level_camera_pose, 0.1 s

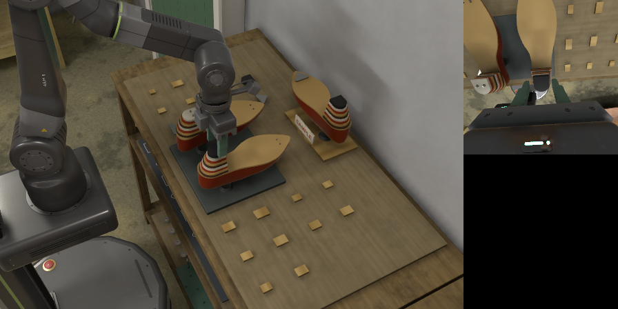R -33 871 788, 0 100 0, 45 0 -89, 46. Base. Camera 1919, 0 76 66, 100 0 0
R492718447500600500545500411046 B500500500

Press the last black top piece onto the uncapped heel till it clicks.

R493715455500600500545500411046
